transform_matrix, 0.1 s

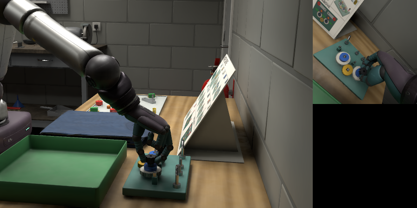R 630 -253 75, -1 1 -100, 98 21 -1, 18, tips 14 28 125, 24 61 126, 6 61 125, -10 43 56, -22 42 51. Base. Camera 735 -1097 412, -11 97 -24, 99 12 2
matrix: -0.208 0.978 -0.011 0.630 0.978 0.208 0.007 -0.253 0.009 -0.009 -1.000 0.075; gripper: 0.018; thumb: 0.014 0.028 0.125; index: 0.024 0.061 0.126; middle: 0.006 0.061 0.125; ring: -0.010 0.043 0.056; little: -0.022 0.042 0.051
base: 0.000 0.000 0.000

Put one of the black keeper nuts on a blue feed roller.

matrix: 0.300 0.954 -0.005 0.629 0.954 -0.300 0.003 -0.253 0.002 -0.006 -1.000 0.072; gripper: 0.003; thumb: 0.016 0.043 0.121; index: 0.022 0.053 0.123; middle: 0.006 0.056 0.123; little: -0.021 0.042 0.051
